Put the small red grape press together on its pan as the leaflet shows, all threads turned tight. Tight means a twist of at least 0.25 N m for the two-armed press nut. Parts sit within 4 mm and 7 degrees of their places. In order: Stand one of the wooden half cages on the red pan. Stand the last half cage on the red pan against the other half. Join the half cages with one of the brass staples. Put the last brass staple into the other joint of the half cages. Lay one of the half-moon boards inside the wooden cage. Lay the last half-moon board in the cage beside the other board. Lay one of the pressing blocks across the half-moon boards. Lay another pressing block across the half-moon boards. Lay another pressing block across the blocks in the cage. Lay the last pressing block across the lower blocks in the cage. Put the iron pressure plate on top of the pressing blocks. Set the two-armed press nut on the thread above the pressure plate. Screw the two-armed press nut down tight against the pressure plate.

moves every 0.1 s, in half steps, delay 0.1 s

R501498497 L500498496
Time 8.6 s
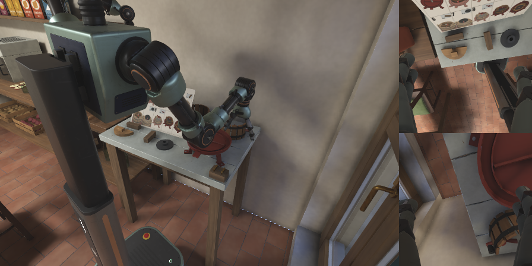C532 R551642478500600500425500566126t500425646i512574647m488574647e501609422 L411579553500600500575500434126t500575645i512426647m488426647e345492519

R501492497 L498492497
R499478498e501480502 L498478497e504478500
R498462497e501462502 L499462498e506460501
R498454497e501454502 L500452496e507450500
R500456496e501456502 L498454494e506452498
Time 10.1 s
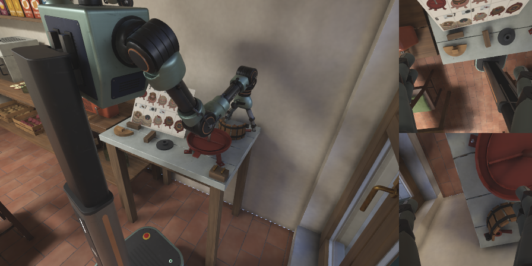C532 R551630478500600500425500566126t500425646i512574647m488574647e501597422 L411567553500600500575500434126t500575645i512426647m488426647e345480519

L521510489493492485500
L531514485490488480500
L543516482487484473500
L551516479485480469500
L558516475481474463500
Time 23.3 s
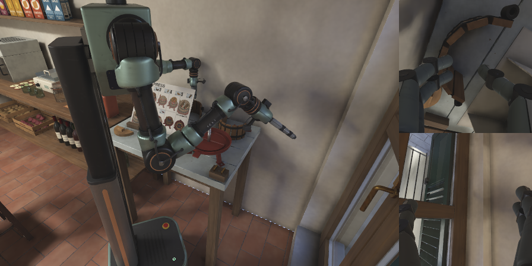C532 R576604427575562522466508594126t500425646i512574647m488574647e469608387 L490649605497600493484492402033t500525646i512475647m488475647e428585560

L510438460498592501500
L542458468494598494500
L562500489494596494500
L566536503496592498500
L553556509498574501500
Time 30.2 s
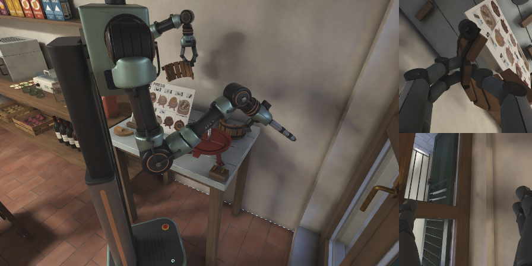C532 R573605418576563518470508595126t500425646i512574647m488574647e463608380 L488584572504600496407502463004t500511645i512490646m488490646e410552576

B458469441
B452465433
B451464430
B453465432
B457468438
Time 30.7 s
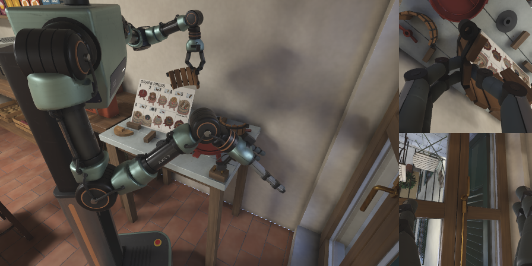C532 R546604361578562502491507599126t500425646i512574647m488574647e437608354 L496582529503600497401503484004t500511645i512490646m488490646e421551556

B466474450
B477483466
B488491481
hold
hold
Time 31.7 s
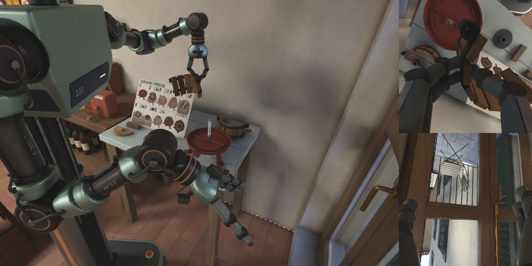C532 R526604333578562491505508600126t500425646i512574647m488574647e411608337 L499583507502600496400502498004t500511645i512490646m488490646e429552539

hold
hold
hold
L505502497
L515510490500498496500
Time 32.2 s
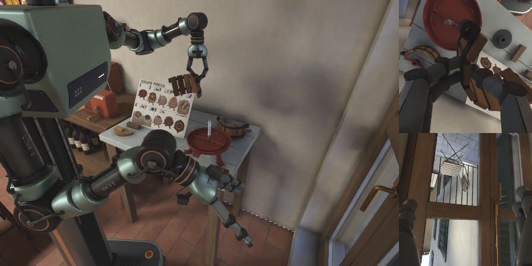C532 R526604333578562491505508600126t500425646i512574647m488574647e411608337 L499583507502600496400502497004t500511645i512490646m488490646e429552538

L541526478497496488500
L570544472496494483500
L591566472497492485500
L597582478502492489500
L585600484509490499500
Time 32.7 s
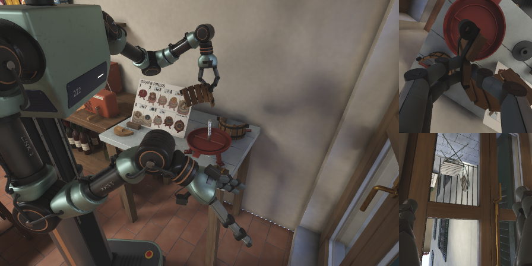C532 R525604333578562491505508600126t500425646i512574647m488574647e411608337 L516595502513599493401513492004t500511645i512490646m488490646e439573524

L566612488512488511500
L543616489513488525500
L528614484513490532500
L526602481510492527500
L533584481507492519500
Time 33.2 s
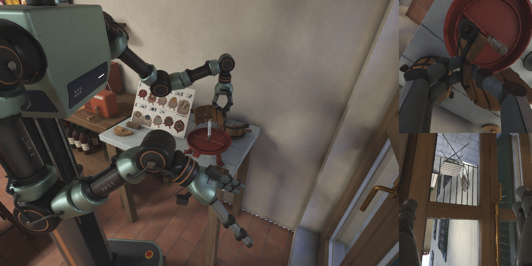C532 R525604333578562491505508600126t500425646i512574647m488574647e411608337 L531625499496600502401496483004t500511645i512490646m488490646e455588495

L527558490
L514532496502498503500
L502514499
L497500499
hold
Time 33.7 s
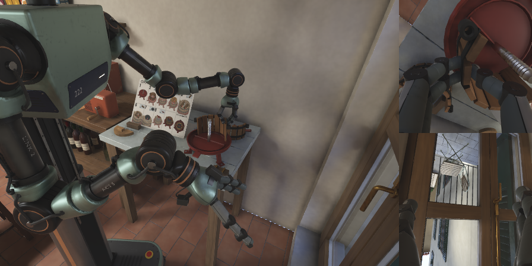C532 R526604333578562491505508600126t500425646i512574647m488574647e411608337 L536638497489599504402490480004t500511645i512490646m488490646e463586486

hold
hold
hold
L500496500
hold
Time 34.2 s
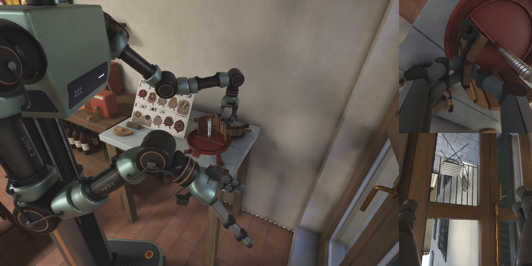C532 R526605333578562491505508600126t500425646i512574647m488574647e411608337 L536638497489599504402490480004t500511645i512490646m488490646e463586486

L499494498
hold
hold
hold
L494504499503498508500
L493510500505498516500
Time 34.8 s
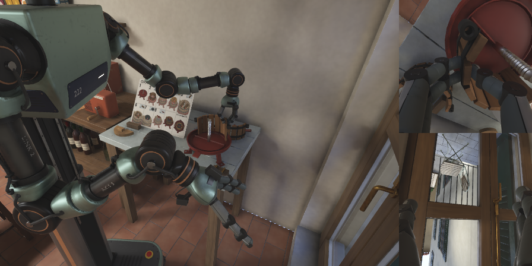C532 R525604333578562491505508600126t500425646i512574647m488574647e411608337 L536638497489599504403490480004t500511645i512490646m488490646e464585485

L494508499
L496504498502500506500
L496504498
L497504499
L497506499
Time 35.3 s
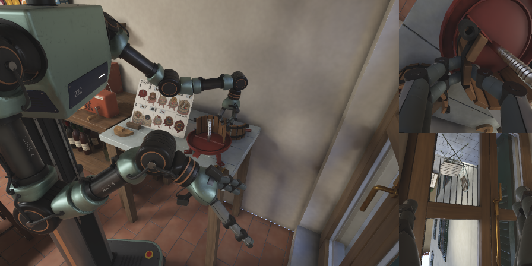C532 R526605333578562491505508600126t500425646i512574647m488574647e411608337 L535640497482598506404483479004t500511645i512490646m488490646e467583483

L496510498i500514494m500518491
L496510498
L497508499
hold
hold
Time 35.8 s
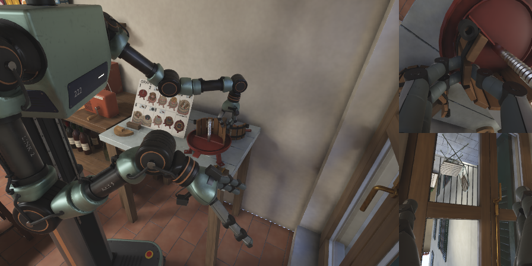C532 R526604333578562491505508600126t500425646i512574647m488574647e411608337 L535644497482598506404483479004t500511645i512490646m488490646e467583483

hold
hold
hold
L494496499
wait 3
L497498499500500500500t500488495i500507498m500509497
Lt500499500i500501500m500501500
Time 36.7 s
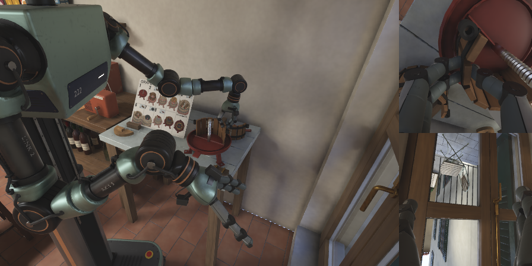C532 R525604333578562491505508600126t500425646i512574647m488574647e411608337 L535644497482598506404483479004t500511645i512490646m488490646e466584483

Lt500501500i500499500m500498500
Lt500502500i500497500m500497500
Lt500503499i500496500m500496500
Lt500508499i500492500m500492500
Lt500512499i500489500m500489500
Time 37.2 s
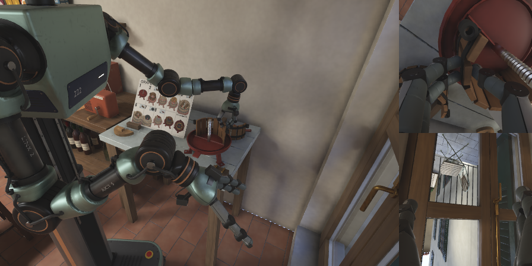C532 R525604333578562491505508600126t500425646i512574647m488574647e411608337 L535644497482598506404483479011t500514646i512487646m488487646e467583483

Lt500509500
hold
hold
hold
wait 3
L497494499
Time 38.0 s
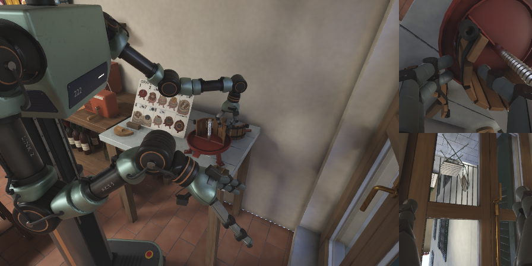C532 R525604333578562491505508600126t500425646i512574647m488574647e411608337 L535644497482598506404483479032t500525645i512476646m488476646e467583483

L497488499
L497480499
L497468499
L497458499
L497452499
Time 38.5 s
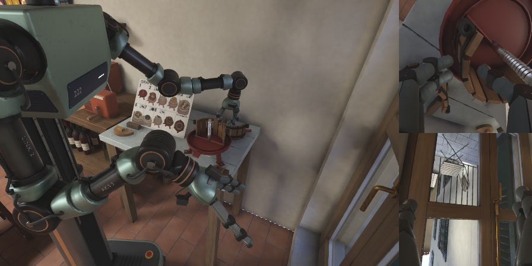C532 R525604333578562491505508600126t500425646i512574647m488574647e411608337 L535639497482598506404483479032t500525645i512476646m488476646e466583483

L498444508500492496500
L502430522500478488500
L508446549498458478500
L519486581496436464500
L523536599492424455500
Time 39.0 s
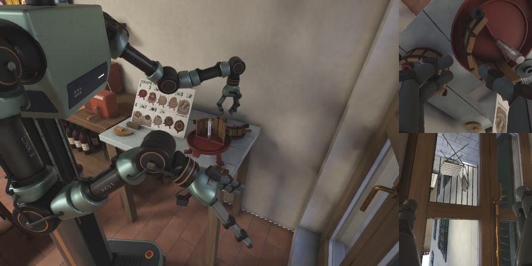C532 R526605332578562491505508600126t500425646i512574647m488574647e411608337 L537626504493600502409495459032t500525645i512476646m488476646e465582490

L527572597493426452500
L523594583497436454500
L516602561501446461500
L507586536502464473500
L501562516503482486500
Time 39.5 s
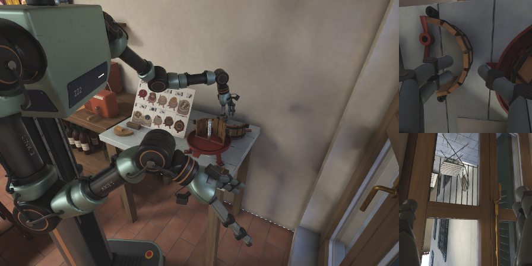C532 R525604333578562491505508600126t500425646i512574647m488574647e411608337 L544646526529596506450520416032t500525645i512476646m488476646e450586504

L499532503
L499512498
hold
hold
hold
L498506497t500496500i500504500m500505500
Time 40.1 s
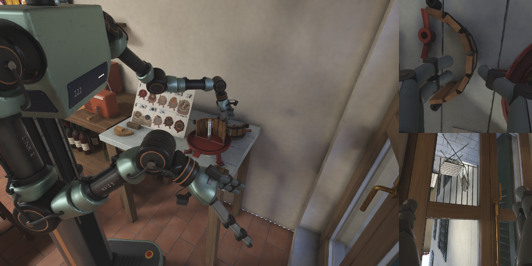C532 R525604333578562491505508600126t500425646i512574647m488574647e411608337 L544653527532594508454523414032t500525645i512476646m488476646e449588503

L498518497499500498500
L499528498t500496500
L499536498t500496500i500504500m500505500
L499532498t500496500m500505500
L496524498t500496500i500504500m500505500
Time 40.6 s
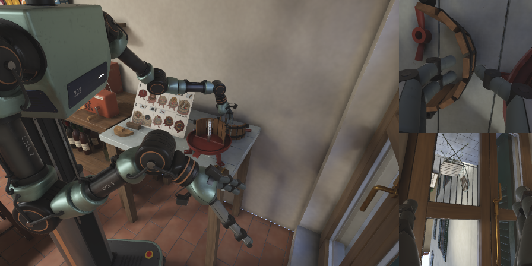C532 R525604333578562491505508600126t500425646i512574647m488574647e411608337 L545660527532594508455523414021t500520645i512481646m488482647e451588500

L497512499t500496500i500504500m500505500
L497502499t500496500i500504500m500505500
Lt500496500i500504500m500505500
Lt500496500i500504500m500505500
Lt500496501i500504501m500500499
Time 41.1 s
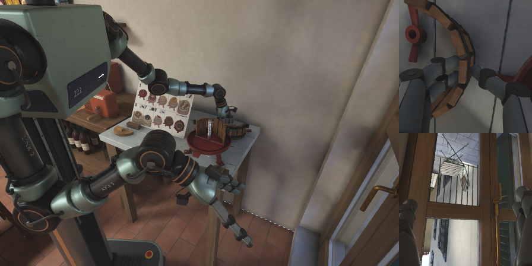C532 R525604333578562491505508600126t500425646i512574647m488574647e411608337 L545663527533594508455523414010t500514645i512486646m488488647e451588499

Lt500496500i500501500m500499499
Lt500493497i500505498m500508497
Lt500486492i500513494m500516494
Lt500480488i500518491m500521491
Lm500519492
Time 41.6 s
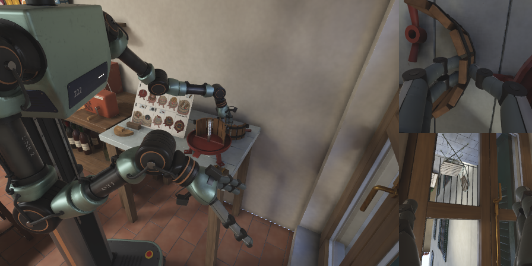C532 R525604333578562491505508600126t500425646i512574647m488574647e411608337 L544663527532594508455523414005t500511645i512488646m488490646e451588499

Lt500480489
hold
L499494498
hold
L499494498
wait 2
L497490499
L497482499
L497468499
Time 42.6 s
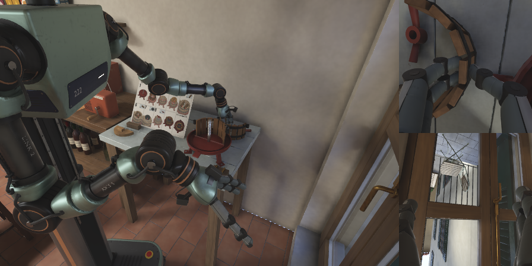C532 R526604333578562491505508600126t500425646i512574647m488574647e411608337 L545662527532594508455523414004t500510644i512488646m488490646e451588500

L496452498
L496420493500498500500
L496392486
L498374468497496499500
L498376444494492502500
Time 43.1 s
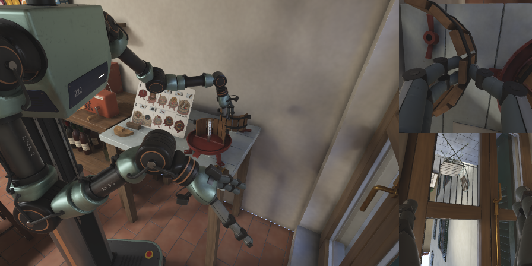C532 R526604333578562491505508600126t500425646i512574647m488574647e411608337 L545643525532594508455522413004t500510644i512488646m488490647e448588504

L497376428492490503500
L491384420494490502500
L479394411494492499500
L462406403496494498500
L438428400501498497500
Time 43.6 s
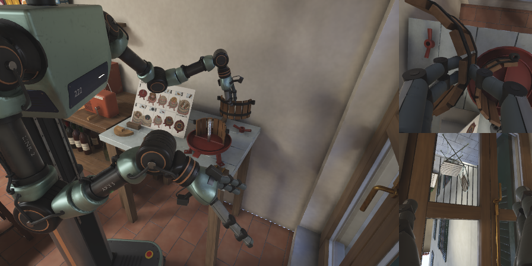C532 R526605333578562491505508600126t500425646i512574647m488574647e411608337 L542614506532595505462517409004t500510644i512488646m488490647e449587504

L419446397502502496500
L407468400506506494500
L401486402507510493500
L397512410507510493500
L402536425507510496500
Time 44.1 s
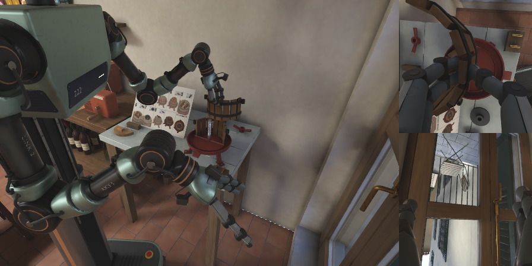C532 R525604333578562491505508600126t500425646i512574647m488574647e411608337 L521605480537593508460523412004t500510644i512488646m488490647e440598493

L416570459505508504500
L445596495503506508500
L468610513501504509500
L484606515500502507500
L491578508
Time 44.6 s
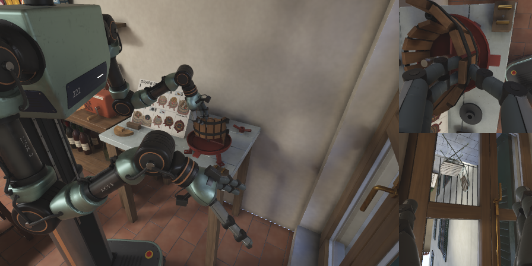C532 R525604333578562491505508600126t500425646i512574647m488574647e411608337 L505630474533594508453524415004t500510644i512488646m488490647e414607481

L496546500
L496518498
hold
hold
hold
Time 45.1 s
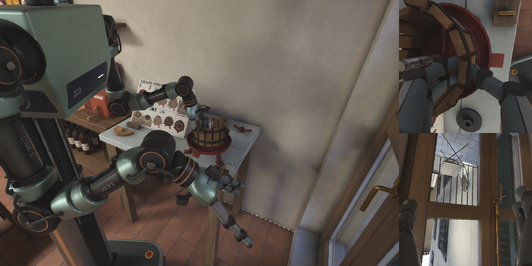C532 R525604332578562491505508600126t500425646i512574647m488574647e411608337 L505637474533594508453524415004t500510644i512488646m488490647e411607481

hold
hold
hold
L499498498
hold
hold
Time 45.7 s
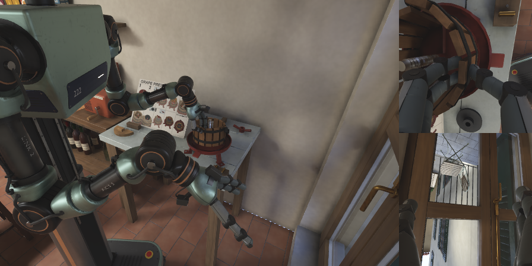C532 R525604332578562491505508600126t500425646i512574647m488574647e411608337 L505637475533594508453524415004t500510644i512488646m488490647e411607481

hold
L497502502506500498500
L497508502510498501500
L496510500
L496508498
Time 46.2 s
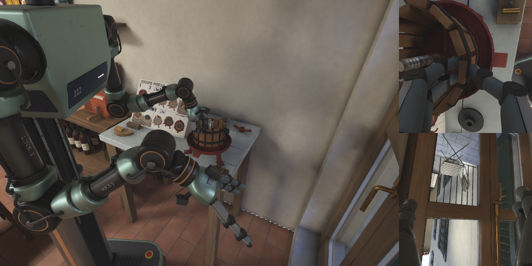C532 R525604332578562491505508600126t500425646i512574647m488574647e411608337 L505639475532594512454527415004t500510644i512488646m488490647e410608477

L497508499502500499500
L496510500
L496512500
L497512499
L497510499
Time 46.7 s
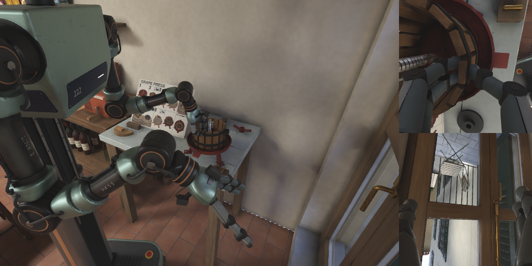C532 R525604333578562491505508600126t500425646i512574647m488574647e411608337 L504643475532594513454527416004t500510644i512488646m488490647e409608476

L497506499
L498502501
hold
Lt500481490i500517492m500519491
L497498499
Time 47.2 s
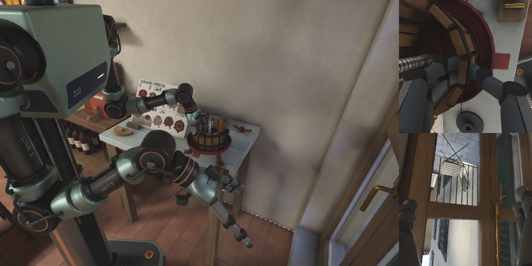C532 R525604332578562491505508600126t500425646i512574647m488574647e411608337 L505644475532594513454528416004t500510644i512488646m488490647e409608476

L497500499t500485493i500513494m500515493
Lt500495498i500505498m500505498
Lt500501500i500499500m500499500
Lt500502500i500498500m500498500
Lt500503500i500497500m500497500
Lt500504500i500497500m500497500
Lt500511500i500489500m500488499
Lt500511500i500491500m500489499
